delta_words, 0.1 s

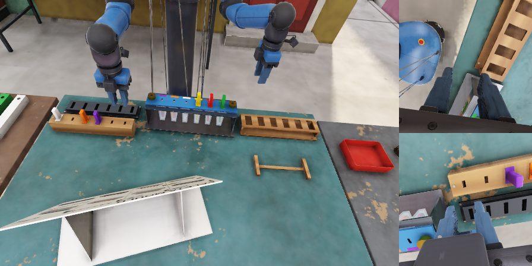R -230 540 551, 0 100 0, -100 0 5, 27. L 274 503 689, 0 100 0, 13 0 -99, 38. Base. Camera 692, 6 78 62, 100 -8 0

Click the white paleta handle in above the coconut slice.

R left 52 down 7 near 1 tipaway 0 open 1 L right 0 tipaway 0 B500500500
